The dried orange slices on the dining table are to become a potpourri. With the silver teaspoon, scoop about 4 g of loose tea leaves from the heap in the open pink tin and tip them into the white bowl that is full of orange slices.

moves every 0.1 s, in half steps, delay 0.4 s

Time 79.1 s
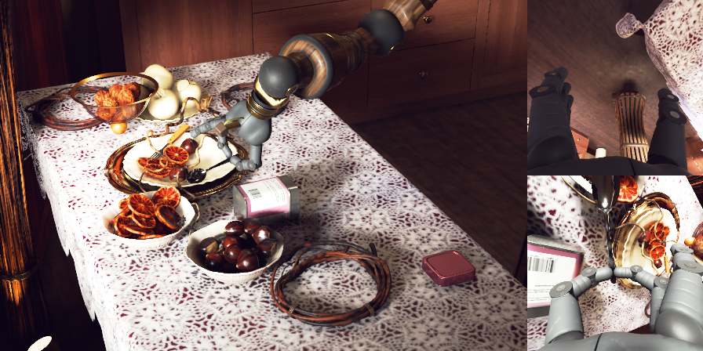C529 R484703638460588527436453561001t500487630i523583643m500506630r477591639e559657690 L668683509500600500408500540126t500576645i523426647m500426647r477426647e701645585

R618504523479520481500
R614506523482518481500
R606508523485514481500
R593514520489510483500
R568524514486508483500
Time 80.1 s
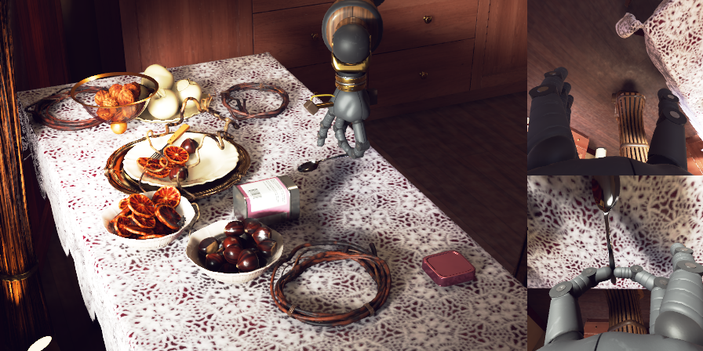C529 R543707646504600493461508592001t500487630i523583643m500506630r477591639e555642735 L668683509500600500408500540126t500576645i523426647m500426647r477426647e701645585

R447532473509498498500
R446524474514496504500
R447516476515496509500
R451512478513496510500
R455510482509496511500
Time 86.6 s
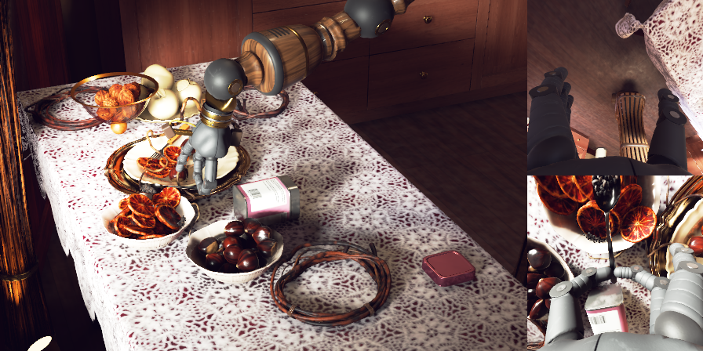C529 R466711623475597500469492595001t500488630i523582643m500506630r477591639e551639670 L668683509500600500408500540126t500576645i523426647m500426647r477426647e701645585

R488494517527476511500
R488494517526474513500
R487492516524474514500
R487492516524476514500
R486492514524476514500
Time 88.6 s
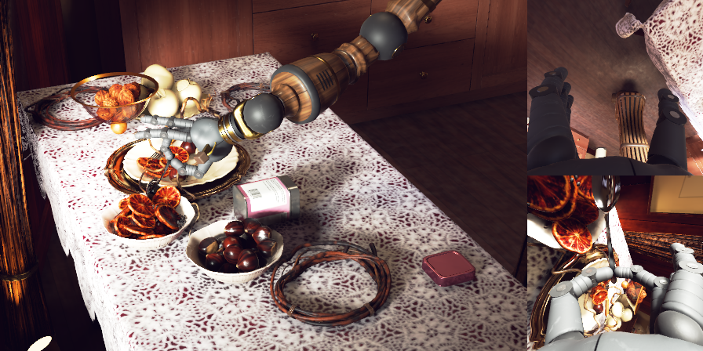C529 R450703638417551521448415502001t500488630i523582643m500506630r477591639e560656683 L668683509500600500408500540126t500576645i523426647m500426647r477426647e701645585

hold
hold
hold
hold
hold
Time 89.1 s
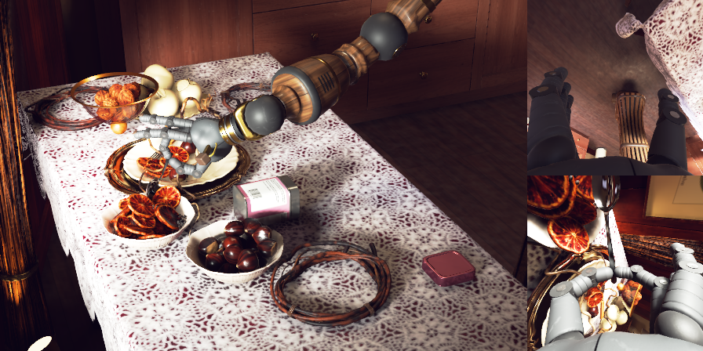C529 R449703638415549519450413498001t500488630i523582643m500506630r477591639e561657684 L668683509500600500408500540126t500576645i523426647m500426647r477426647e701645585

hold
hold
hold
hold
hold
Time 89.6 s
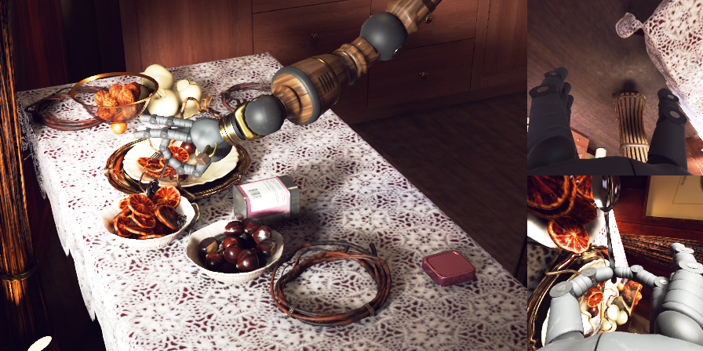C529 R449703638415549519450413498001t500488630i523582643m500506630r477591639e561657684 L668683509500600500408500540126t500576645i523426647m500426647r477426647e701645585

hold
hold
hold
hold
hold
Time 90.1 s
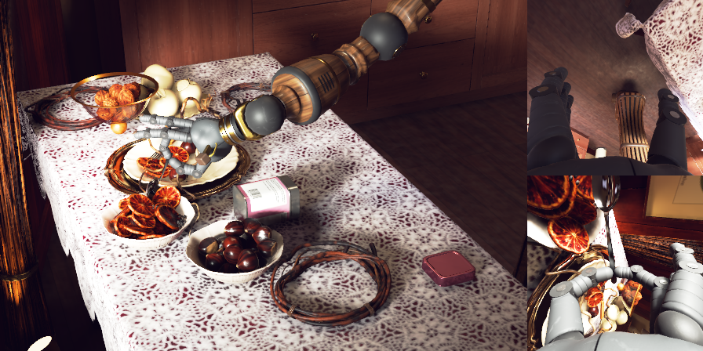C529 R449703638415549519450413498001t500488630i523582643m500506630r477591639e561657684 L668683509500600500408500540126t500576645i523426647m500426647r477426647e701645585

R510500500496506495500
R523498500491514489500
R538496500485524481500
R552496501479534474500 L501498502
R565498501475540469500
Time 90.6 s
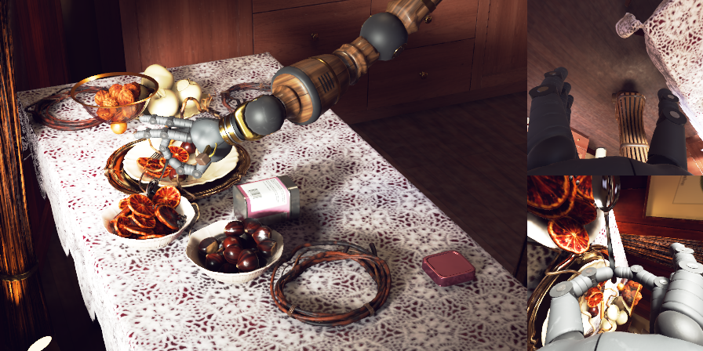C529 R449703638415549519450414498001t500488630i523582643m500506630r477591639e561657684 L668683509500600500408500540126t500576645i523426647m500426647r477426647e701645585

R573498498474542467500
R581496499472542466500 L502500499
R591494501468542464500
R599494505467542465500
R606494510467540465500
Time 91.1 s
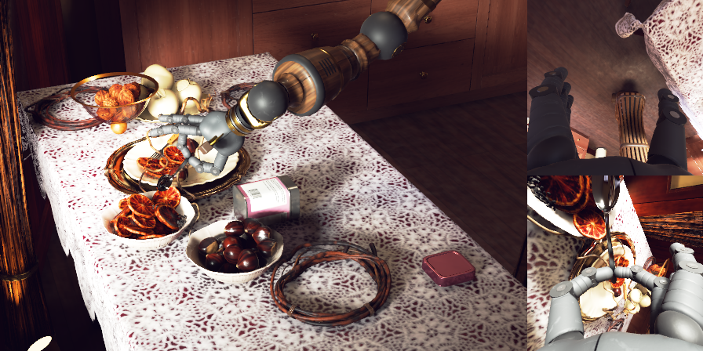C529 R461703639432567529438426525001t500488630i523582643m500506630r477591639e560656683 L668683509500600500408500540126t500576645i523426647m500426647r477426647e701645585

R610496512466538468500
R612498515468534470500
R618502518473530473500
R620502521476524476500
R618504523478520479500
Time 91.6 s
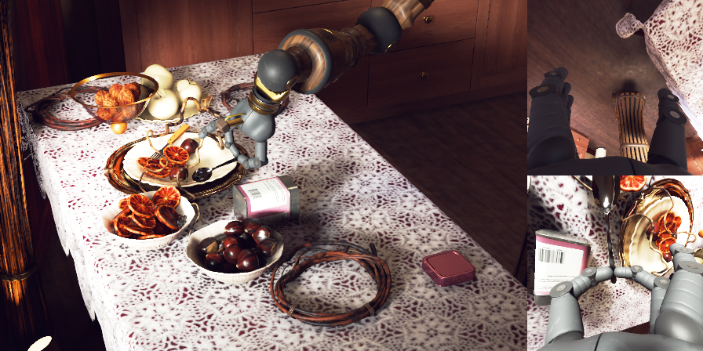C529 R487702638467591524437460567001t500488630i523582643m500506630r477591639e558656692 L668683509500600500408500540126t500576645i523426647m500426647r477426647e701645585

R616504522482518481500
R609506520485516481500
R599510520486512483500
R578518517486508483500
R555528514485508481500
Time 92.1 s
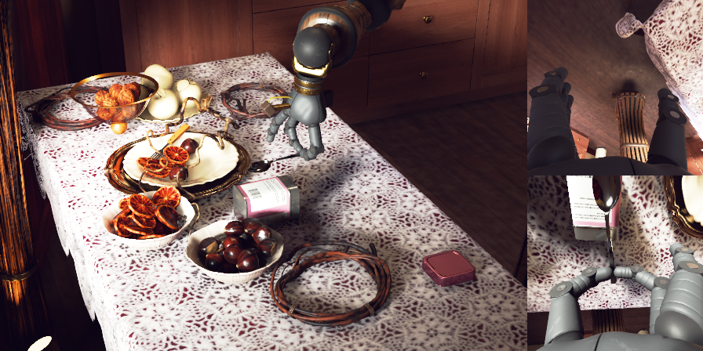C529 R523703642493600503453494588001t500488630i523582643m500506630r477591639e555649723 L668683509500600500408500540126t500576645i523426647m500426647r477426647e701645585

R523542507482508478500
R494550499480506478500
R469550494485504481500
R456544490494502487500
R452534485508500494500
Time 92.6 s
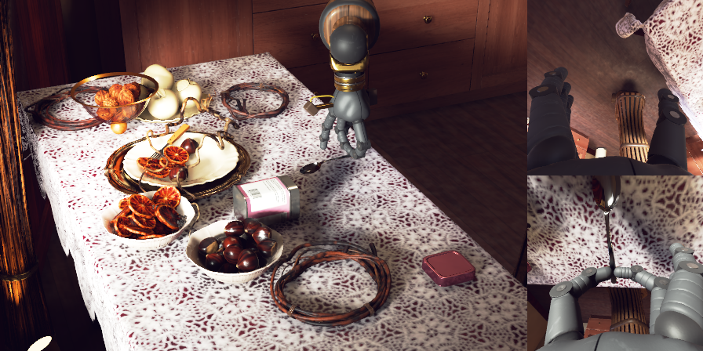C529 R543707646506599492462510592001t500488630i523582643m500506630r477591639e554640735 L668683509500600500408500540126t500576645i523426647m500426647r477426647e701645585

R451524483516496500500
R451516481518494506500
R454514481519494511500
R455512482516496513500
R455508482510498512500
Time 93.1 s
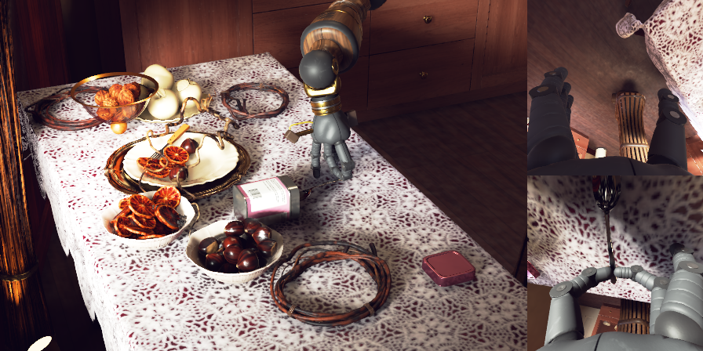C529 R536720644520597484467522592001t500488630i523582643m500506630r477591639e558648731 L668683509500600500408500540126t500576645i523426647m500426647r477426647e702645585

R459506484507498512500
R465506485506498513500
R470504485503498513500 L504500502
R474502487500498513500 L503500500
R484498493494500512500
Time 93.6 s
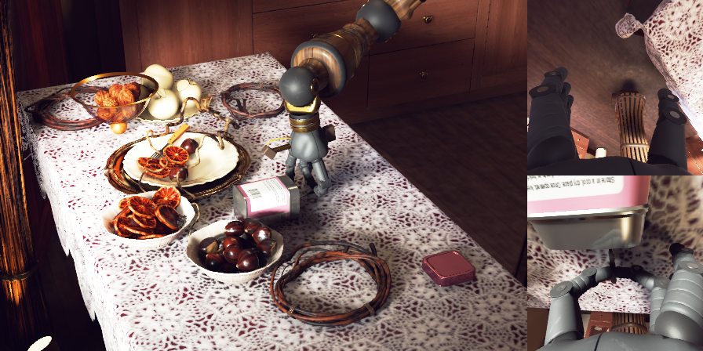C529 R523724639514599498462507592001t500488630i523582643m500506630r477591639e561659712 L668683509500600500408500540126t500576645i523426647m500426647r477426647e701645585

R493494498486502511500
R500490503482502512500
R507490505480502514500
R513490507482500512500
R523490510485500510500
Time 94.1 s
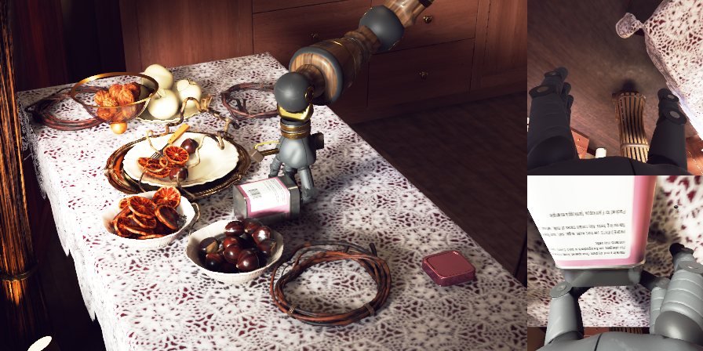C529 R515725636503600499460502592001t500488630i523582643m500506630r477591639e562660707 L668683509500600500408500540126t500576645i523426647m500426647r477426647e701645585

R533492512491500508500
R542494517495500504500
R548494521497500500500
R553494521495500497500
R557496523493500495500
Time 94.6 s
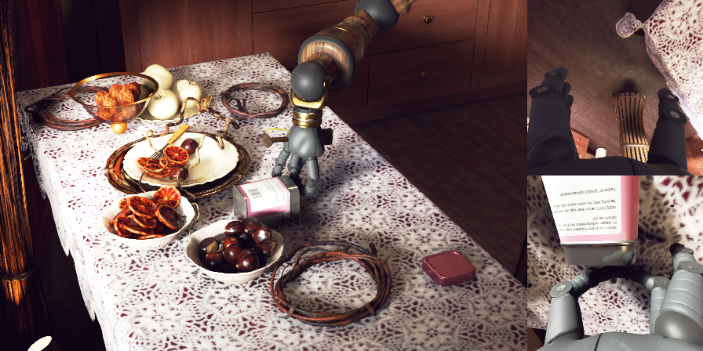C529 R517722637492598483461512591001t500488630i523582643m500506630r477591639e561656723 L668683509500600500408500540126t500576645i523426647m500426647r477426647e701645585

R559496522492500493500
R555496520492498493500
R549496519492498493500
R538496515495500494500
R526496510
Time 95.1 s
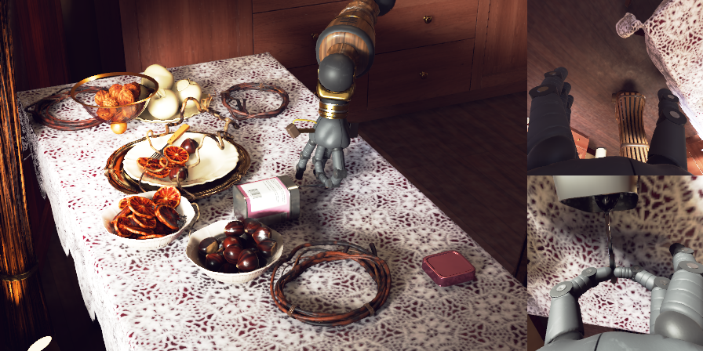C529 R531721642491597478461516590001t500488630i523582643m500506630r477591639e561649735 L668683509500600500408500540126t500576645i523426647m500426647r477426647e701645585

R514498504499500498500
hold
hold
hold
hold
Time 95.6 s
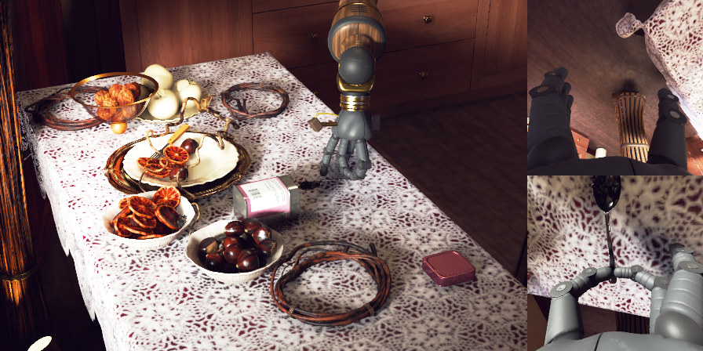C529 R543720646496596473461523589001t500488630i523582643m500506630r477591639e559641743 L668683509500600500408500540126t500576645i523426647m500426647r477426647e701645585

R499494498
R499488498501500502500
R499478498504500502500
R499470498504500502500
R493464495505502503500
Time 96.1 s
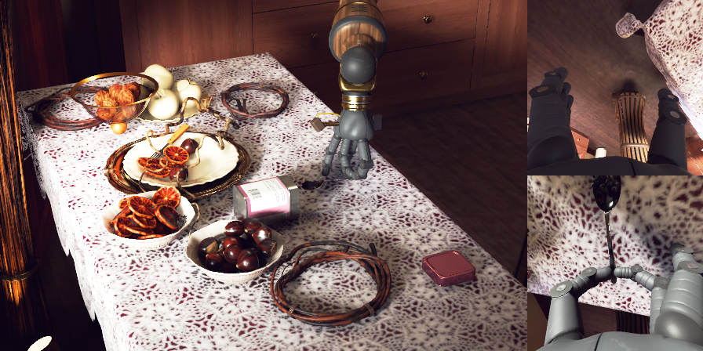C529 R543720646496596473461524589001t500488630i523582643m500506630r477591639e558640744 L668683509500600500408500540126t500576645i523426647m500426647r477426647e701645585

R484462493505502503500
R472466487504504502500
R458472480501508502500
R441480475500510503500
R428486471500512503500
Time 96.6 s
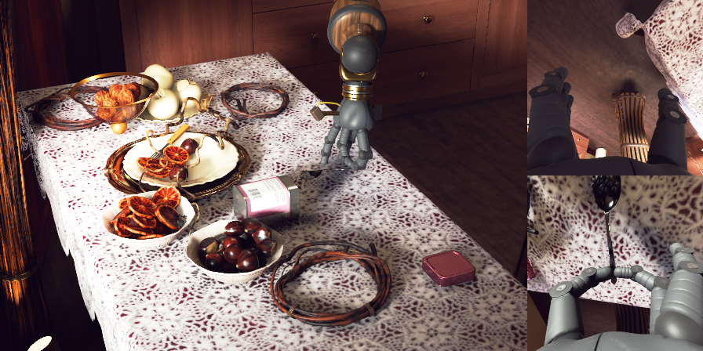C529 R542713645494597476462519590001t500488630i523582643m500506630r477591639e554636742 L668683509500600500408500540126t500576645i523426647m500426647r477426647e701645585

R421492469498512501500
R418494469497514503500
R417496467497514503500 L500498500
R416498463497514503500
R415500461498514504500 L502500499
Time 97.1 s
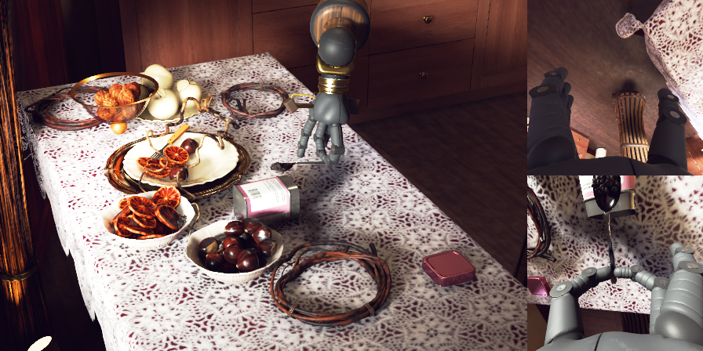C529 R526707639490597478469518593001t500488630i523582643m500506630r477591639e552638736 L668683509500600500409500540126t500576645i523426647m500426647r477426647e701645585

R416500463498514504500
R418500466497514505500
R419502470497514505500
R419504473498514507500 L498500501
R422508473498512507500
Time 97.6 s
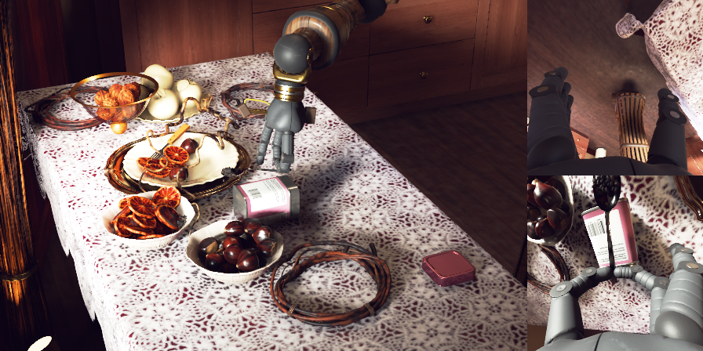C529 R503707630487597477481520596001t500488630i523582643m500506630r477591639e554649719 L668683509500600500408500540126t500576645i523426647m500426647r477426647e701645585

R426512472498512507500
R431514476499510508500
R442512482503506510500
R451508491508500509500
R463506499513492507500
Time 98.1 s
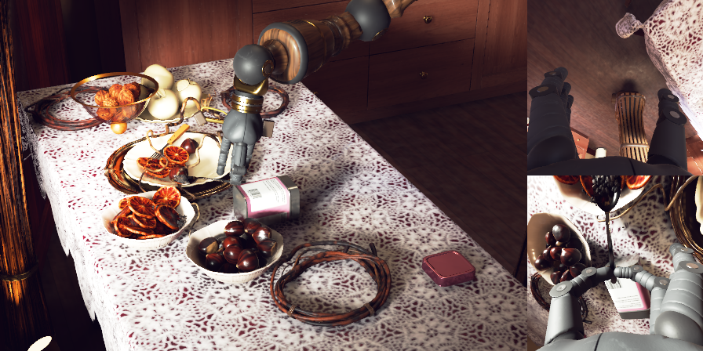C529 R481708621481595477492522597001t500488630i523582643m500506630r477591639e553651697 L668683509500600500408500540126t500576645i523426647m500426647r477426647e701645585

R475502507518488506500
R484500515525482506500
R491496520528478506500
R495496522528476506500
R493496523529476505500
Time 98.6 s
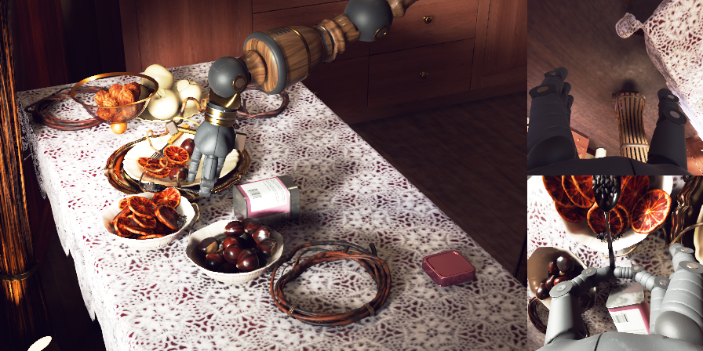C529 R468711618476596483490515598001t500488630i523582643m500506630r477591639e552644678 L668683509500600500408500540126t500576645i523426647m500426647r477426647e701645585

R492494522528476506500
R492494519529476507500
R492496519528474509500
R491494518528474509500
R489494522529476510500
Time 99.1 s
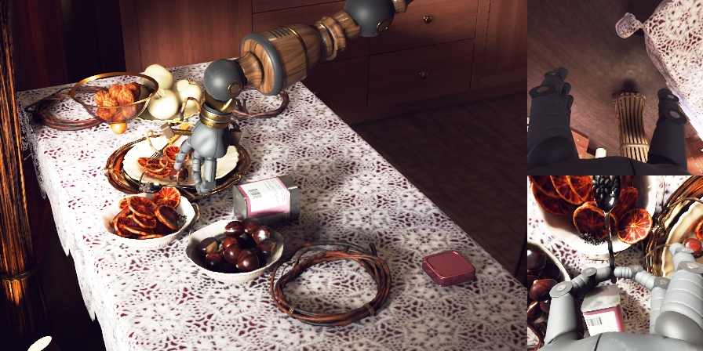C529 R465710624474596503469489594001t500488630i523582643m500506630r477591639e551639670 L668683509500600500408500540126t500576645i523426647m500426647r477426647e701645585

R489492519527476511500
R488494517526476513500
R487494516524474514500
R486494514524474514500
R487494516524474514500
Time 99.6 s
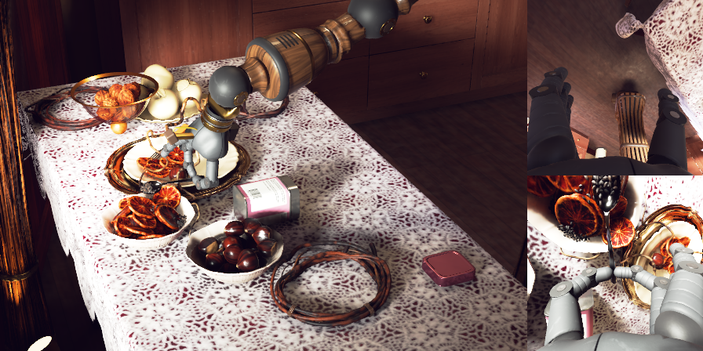C529 R462709630463591520450462578001t500488630i523582643m500506630r477591639e552638666 L668683509500600500408500540126t500576645i523426647m500426647r477426647e701645585

R486492514523474515500
R486492514523474515500 L501498502
R484490513521474516500
R482492512521474516500
R482494512521474519500
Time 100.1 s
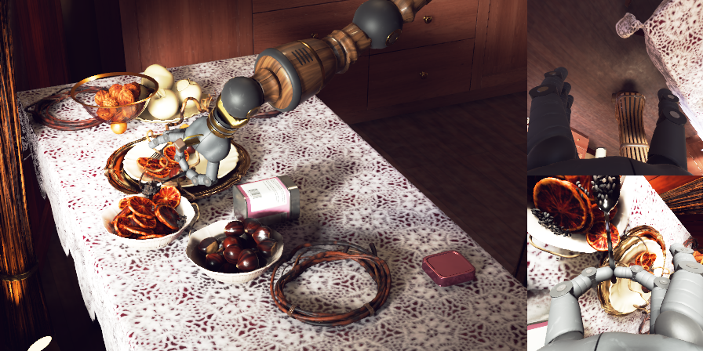C529 R458708634447579529439440552001t500488630i523582643m500506630r477591639e555645669 L668683509500600500408500540126t500576645i523426647m500426647r477426647e701645585

R483492511519474521500
R483492508518474519500
R485490507517476517500
R487492503515478516500
R488496502513482513500
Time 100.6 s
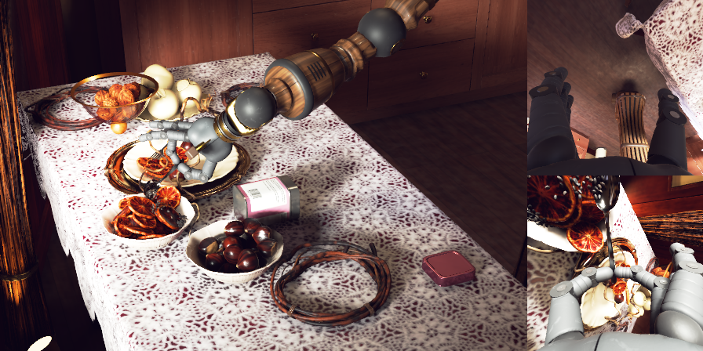C529 R453705637428563528441423523001t500488630i523582643m500506630r477591639e558652676 L668683509500600500408500540126t500576645i523426647m500426647r477426647e701645585

R493496503508488509500
R495496504505492506500
hold
hold
hold
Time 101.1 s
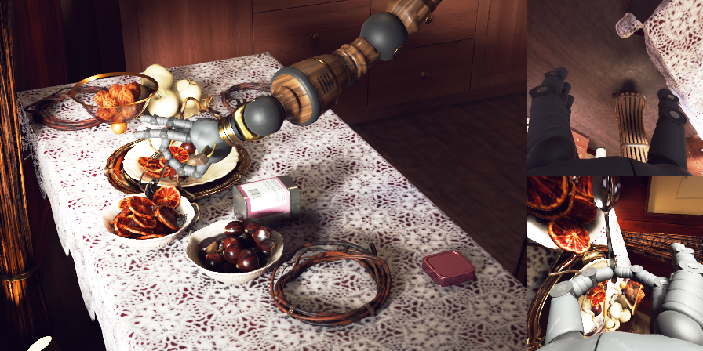C529 R449703638415549520450413500001t500488630i523582643m500506630r477591639e561657683 L668683509500600500408500540126t500576645i523426647m500426647r477426647e701645585

hold
hold
hold
hold
hold
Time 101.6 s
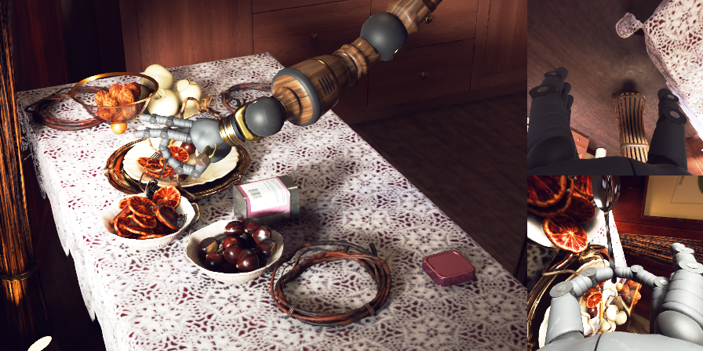C529 R449703639414547519452413497001t500488630i523582643m500506630r477591639e561657684 L668683509500600500408500540126t500576645i523426647m500426647r477426647e701645585

hold
R501498502497498493500
R505496503493494485500
R511492507490490475500
R518488506488486463500
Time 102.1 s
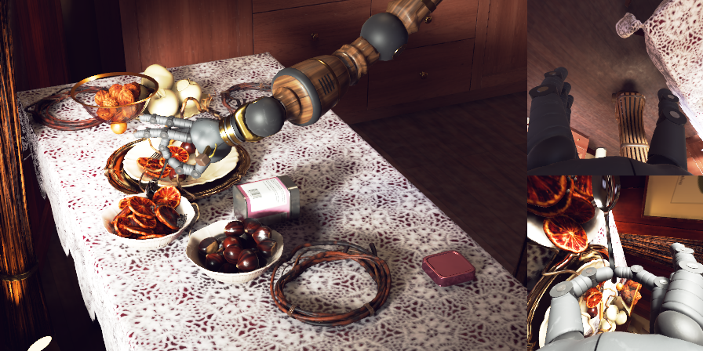C529 R449703639414547519452413497001t500488630i523582643m500506630r477591639e561657684 L668683509500600500408500540126t500576645i523426647m500426647r477426647e701645585

R536478497493478459500
R558474489500470459500
R580472481510464461500
R596470476515458465500
R609476476518452468500
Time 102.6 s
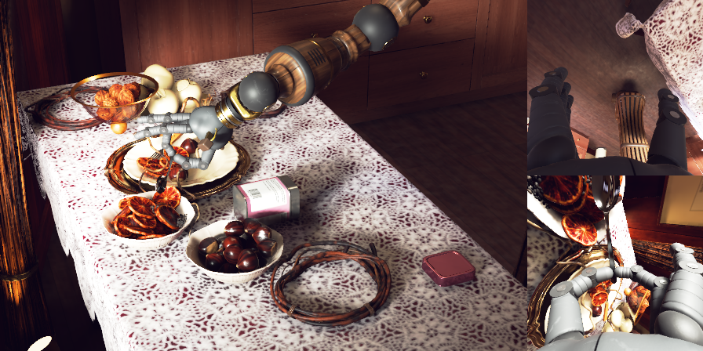C529 R452701639425566508434425499001t500488630i523582643m500506630r477591639e557655693 L668683509500600500408500540126t500576645i523426647m500426647r477426647e701645585

R613486481519450469500
R614502485519450469500
R614514488517450471500
R612526492513450472500
R610534496511452473500
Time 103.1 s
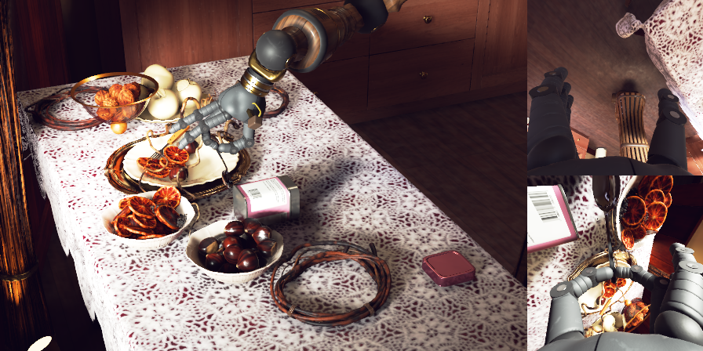C529 R478695633450587493421452463001t500488630i523582643m500506630r477591639e553651708 L668683509500600500408500540126t500576645i523426647m500426647r477426647e701645585

R609542502510452474500
R607548506507452474500
R603552509506452475500
R601556511507454477500
R593556513505458478500
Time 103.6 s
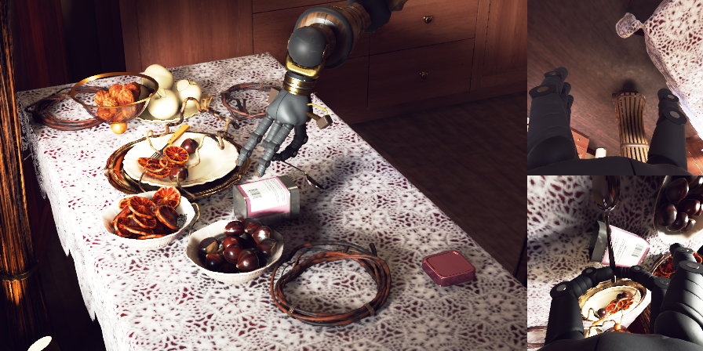C529 R508701630478597489439477424001t500488630i523582643m500506630r477591639e556653714 L668683509500600500408500540126t500576645i523426647m500426647r477426647e701645585

R581556511502462480500
R560554511501472486500
R536550507501484492500
R517542505501492494500
R504534502
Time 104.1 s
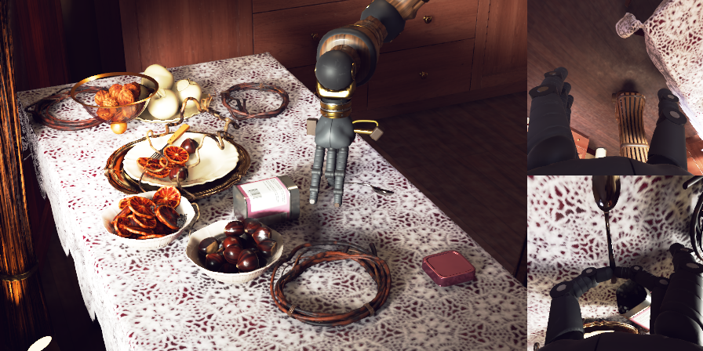C529 R536716632504599490473491404001t500488630i523582643m500506630r477591639e564660718 L668683509500600500408500540126t500576645i523426647m500426647r477426647e701645585

R500524500
R498516501
R500508500
R501504502
hold
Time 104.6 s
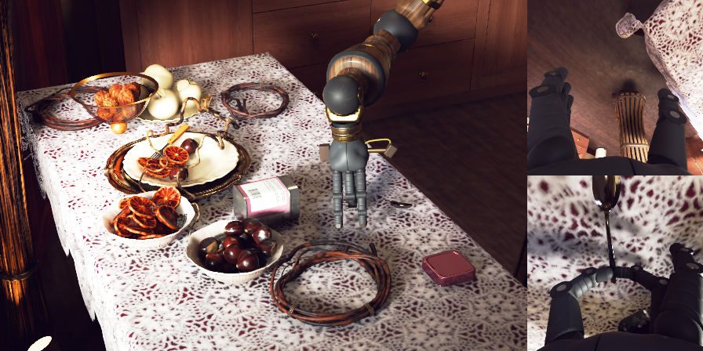C529 R543728633511599491484493402001t500488630i523582643m500506630r477591639e571666717 L668683509500600500408500540126t500576645i523426647m500426647r477426647e701645585

R500500500m500494497
hold
hold
hold
Rt500503498i500503499m500496498r500501499
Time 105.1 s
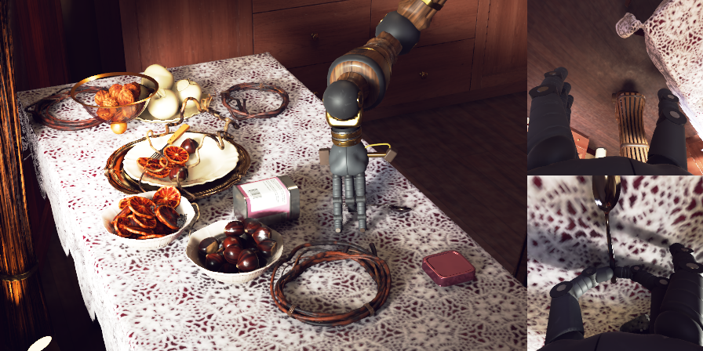C529 R543730634511599491484493402001t500488630i523582643m500506630r477591638e573667716 L668683509500600500408500540126t500576645i523426647m500426647r477426647e701645585

Rt500499498i500510494m500502499r500506496
Rt500496500i500516490m500508500r500510492
Rt500495500i500516489m500510501
Rt500495500i500511492r500507494
Rt500497500i500506495
